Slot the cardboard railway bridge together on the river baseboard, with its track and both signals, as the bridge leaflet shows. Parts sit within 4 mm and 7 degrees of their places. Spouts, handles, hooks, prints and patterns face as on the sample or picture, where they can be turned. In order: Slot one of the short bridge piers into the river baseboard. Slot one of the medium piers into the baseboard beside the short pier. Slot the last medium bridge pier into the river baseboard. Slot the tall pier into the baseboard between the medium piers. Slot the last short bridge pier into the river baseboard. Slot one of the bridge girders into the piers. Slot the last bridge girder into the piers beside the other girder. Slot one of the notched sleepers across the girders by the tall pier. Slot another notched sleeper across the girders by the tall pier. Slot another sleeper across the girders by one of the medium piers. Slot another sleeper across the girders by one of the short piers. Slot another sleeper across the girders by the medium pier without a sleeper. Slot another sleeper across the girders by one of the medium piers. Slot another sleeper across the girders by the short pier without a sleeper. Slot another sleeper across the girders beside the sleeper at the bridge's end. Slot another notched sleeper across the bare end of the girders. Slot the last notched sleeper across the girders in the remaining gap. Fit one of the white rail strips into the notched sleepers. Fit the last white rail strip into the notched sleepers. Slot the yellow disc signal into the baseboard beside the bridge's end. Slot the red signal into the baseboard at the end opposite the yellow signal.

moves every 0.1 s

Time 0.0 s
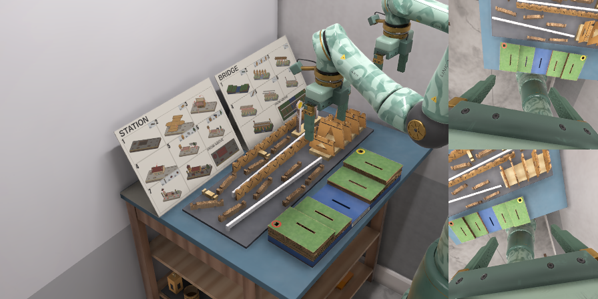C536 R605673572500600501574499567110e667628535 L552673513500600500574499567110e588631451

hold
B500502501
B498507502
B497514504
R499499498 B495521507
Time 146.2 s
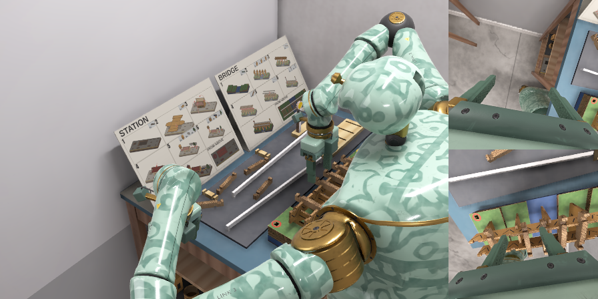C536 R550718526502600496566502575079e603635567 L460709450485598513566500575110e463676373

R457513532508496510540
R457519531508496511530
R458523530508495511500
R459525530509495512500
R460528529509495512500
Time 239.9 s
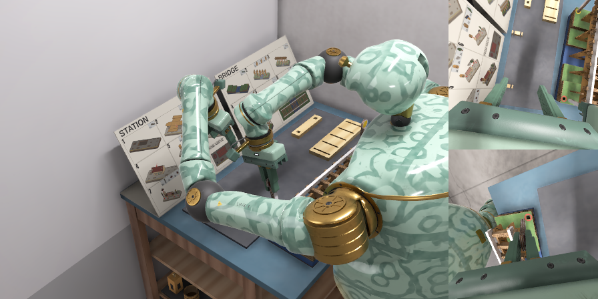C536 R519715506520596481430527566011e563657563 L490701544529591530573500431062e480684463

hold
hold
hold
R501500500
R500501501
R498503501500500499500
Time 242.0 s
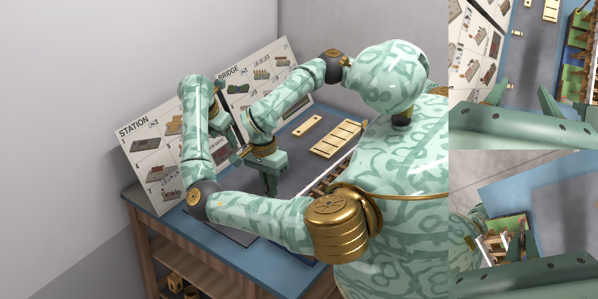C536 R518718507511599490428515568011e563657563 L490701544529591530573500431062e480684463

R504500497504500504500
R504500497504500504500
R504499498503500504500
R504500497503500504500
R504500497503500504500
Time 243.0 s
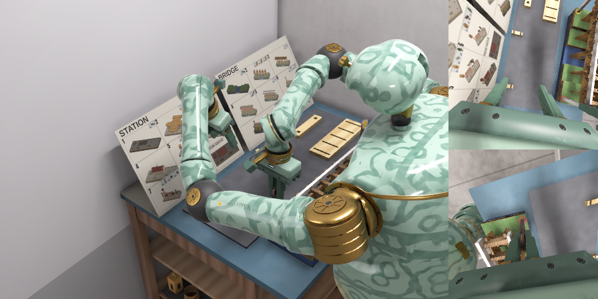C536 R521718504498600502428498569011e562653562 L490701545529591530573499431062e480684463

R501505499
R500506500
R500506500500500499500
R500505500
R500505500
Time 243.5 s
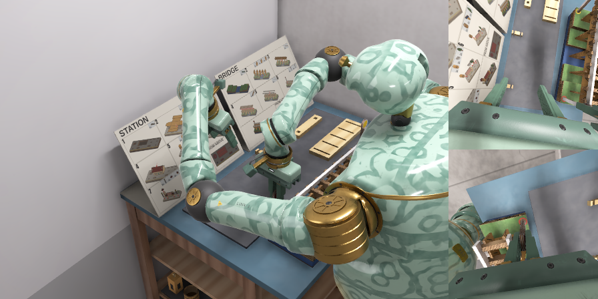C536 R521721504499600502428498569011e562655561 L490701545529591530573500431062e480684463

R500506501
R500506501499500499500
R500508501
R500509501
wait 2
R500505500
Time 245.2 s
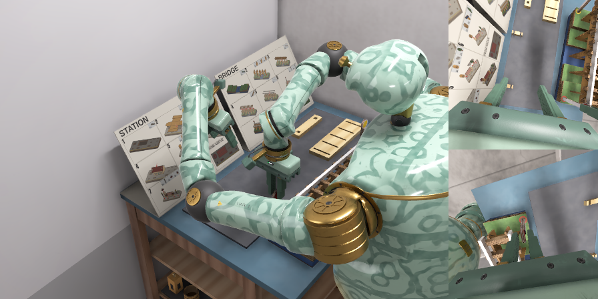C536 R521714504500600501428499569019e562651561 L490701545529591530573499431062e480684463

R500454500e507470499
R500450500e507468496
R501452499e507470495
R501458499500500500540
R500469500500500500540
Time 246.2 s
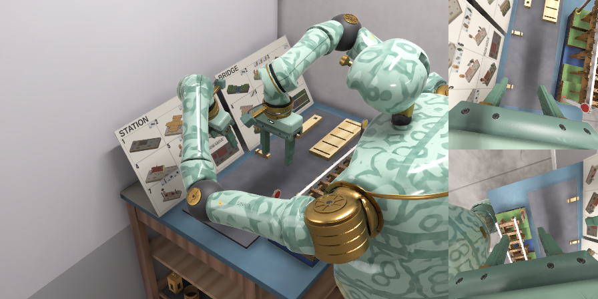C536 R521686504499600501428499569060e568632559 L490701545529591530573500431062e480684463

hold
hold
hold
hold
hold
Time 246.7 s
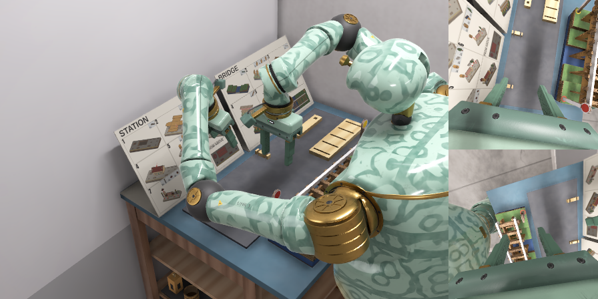C536 R521687504499600501428499569060e567632559 L490701545529591530573500431062e480684463

done
